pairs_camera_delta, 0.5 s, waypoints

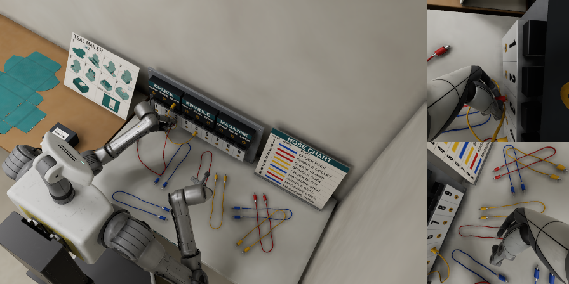R -67 177 1767, -38 -37 85, 62 58 53, 12, tips 16 31 122, 18 71 124, 7 47 80, -11 44 71. L -195 -89 1996, 85 13 51, 52 -32 -79, 1, tips 18 -38 122, 19 -60 123, 7 -49 67, -11 -46 60. Base. Camera 1715, 8 -54 -84

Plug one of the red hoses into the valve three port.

R: position x=+0 y=-1 z=+1 rotation rx=-0.1 ry=-0.1 rz=+0.0 grip=+1 thumb thumb_x=+0 thumb_y=+0 thumb_z=+0 index index_x=+0 index_y=+0 index_z=+0 middle middle_x=+0 middle_y=+0 middle_z=-1 ring ring_x=+0 ring_y=+0 ring_z=+0 | L: position x=+7 y=-11 z=+9 rotation rx=+0.0 ry=+0.0 rz=-0.2 grip=-1 thumb thumb_x=+4 thumb_y=-31 thumb_z=-16 index index_x=+6 index_y=+26 index_z=-18 middle middle_x=+0 middle_y=+1 middle_z=+0 ring ring_x=+0 ring_y=+0 ring_z=+0 | base forward=+0 left=+0 turn_left=+0.0
